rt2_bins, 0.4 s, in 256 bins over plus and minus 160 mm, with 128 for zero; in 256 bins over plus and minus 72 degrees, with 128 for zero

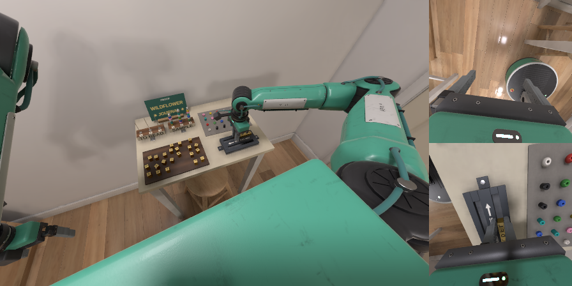R 474 -301 34, 0 -1 -100, 100 -8 0, 16. L 344 420 33, 0 0 -100, 0 -100 0, 110. Base. Head -24 53. Camera 122 -32 559, 54 -25 -80, -41 -91 0

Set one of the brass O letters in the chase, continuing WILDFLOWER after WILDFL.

0 128 128 132 128 128 128 190 128 128 128 128 128 128 0 128 128 128 128 128
